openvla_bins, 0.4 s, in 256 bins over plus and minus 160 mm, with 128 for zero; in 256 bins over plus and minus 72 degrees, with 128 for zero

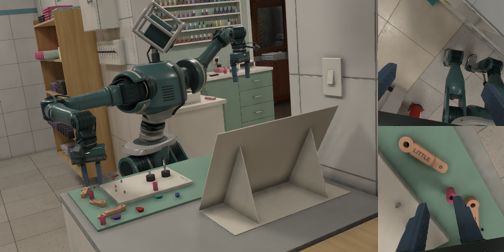R -319 185 1399, 11 97 23, -98 14 -11, 32. L 251 -231 1996, 11 97 22, -58 24 -78, 110. Base. Camera 529, -11 -97 -22

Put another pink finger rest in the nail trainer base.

120 135 130 128 127 128 73 128 128 128 128 128 128 255 128 128 128
